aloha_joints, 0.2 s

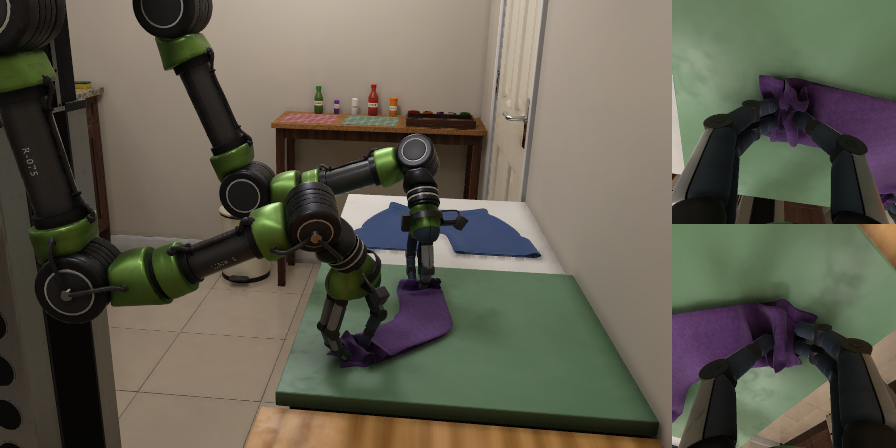R joints -14 4 110 23 -79 147, 509 -69 146, 2 1 -100, -65 -76 -2, 21, tips 0 -19 145, 12 21 146, -12 17 147. L joints 7 15 94 40 -96 114, 575 209 146, 1 -2 -100, 37 -93 2, 16, tips 0 18 145, 12 -15 147, -12 -15 147. Torso joints 589. Base. Camera 705 -937 647, -24 92 -32, 97 26 2
[0.126, 0.268, 1.649, 0.700, -1.672, 1.988, 0.13, 0.000, 0.018, 0.145, 0.012, -0.015, 0.147, -0.012, -0.015, 0.147, -0.246, 0.063, 1.917, 0.393, -1.373, 2.571, 0.17, 0.000, -0.019, 0.145, 0.012, 0.021, 0.146, -0.012, 0.017, 0.147, 0.589, 0.000, 0.000, 0.000]

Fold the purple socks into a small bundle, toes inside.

[0.117, 0.271, 1.634, 0.694, -1.662, 1.988, 0.11, 0.000, 0.020, 0.146, 0.012, -0.010, 0.147, -0.012, -0.010, 0.147, -0.252, 0.071, 1.895, 0.390, -1.365, 2.574, 0.11, 0.000, -0.017, 0.146, 0.012, 0.017, 0.147, -0.012, 0.012, 0.147, 0.588, 0.000, 0.000, 0.000]
